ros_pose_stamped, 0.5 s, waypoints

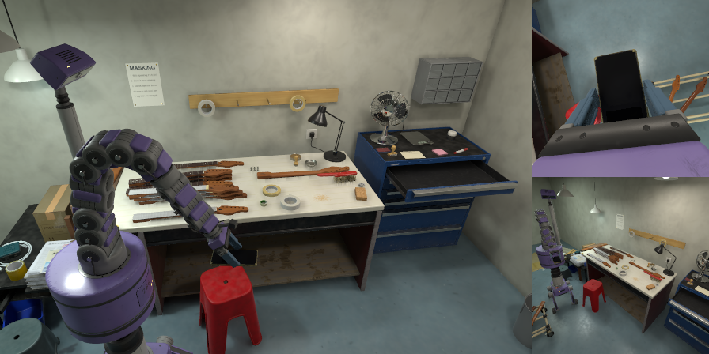R 520 3 350, 55 0 -83, 0 -100 0, 79. Base. Camera 651 -929 1256, -2 85 -52, 100 3 0
pose: {position: {x: 0.5203, y: 0.0029, z: 0.3500}, orientation: {x: 0.957, y: -0.001, z: 0.289, w: 0.002}}
gripper: {position: 0.0785}
base: {forward: 0.0000, left: 0.0000, turn_left: 0.000}

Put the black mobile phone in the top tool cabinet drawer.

pose: {position: {x: 0.5209, y: -0.0021, z: 0.3503}, orientation: {x: 0.957, y: -0.002, z: 0.289, w: 0.000}}
gripper: {position: 0.0580}
base: {forward: 0.0559, left: -0.0026, turn_left: 0.006}
